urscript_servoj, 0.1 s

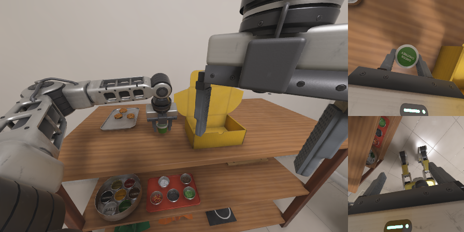R joints 133 5 -83 91 -47 97 -88, 274 54 232, 0 0 -100, 0 -100 0, 110. L joints 111 68 -102 112 80 -93 87, 446 353 53, 25 24 -94, 70 -72 0, 50. Torso joints 231. Base. Head 36 27. Camera 114 53 335, 73 52 -45, 58 -81 0
servoj([2.3168, 0.0928, -1.4562, 1.5940, -0.8162, 1.7014, -1.5435]) # right
rq_move(0) # right
servoj([1.9369, 1.1783, -1.7869, 1.9575, 1.3980, -1.6172, 1.5242]) # left
rq_move(139) # left
set_torso([0.231])
set_base([0.000, 0.000, 0.0000])
set_head([0.6226, 0.4667])

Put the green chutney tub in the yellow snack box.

servoj([2.3166, 0.0940, -1.4561, 1.5954, -0.8163, 1.7010, -1.5433]) # right
servoj([1.9498, 1.1616, -1.7733, 1.9373, 1.4136, -1.6371, 1.5154]) # left
rq_move(143) # left
set_base([0.000, 0.000, 0.0001])
